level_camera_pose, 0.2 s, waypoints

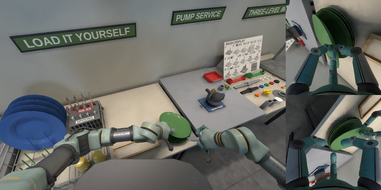R 271 616 277, -29 86 41, -50 -50 71, 43, tips 0 -29 133, 25 15 132, -25 15 133. L 145 635 340, 52 73 45, -38 67 -65, 0, tips 0 14 146, 6 1 144, -3 -3 145. Base. Head 0 46. Camera 1473, 0 72 70, 100 0 0
R568654319471586541450450571043t500500500i500500500m500500500 L536659335552573545462567435000t500500500i500500500m500500500 B500500500 E500500

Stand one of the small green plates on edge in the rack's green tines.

R568654319471587541450450571042t500500499 L538647337537585537449552432037t500471480i467515469m532519466
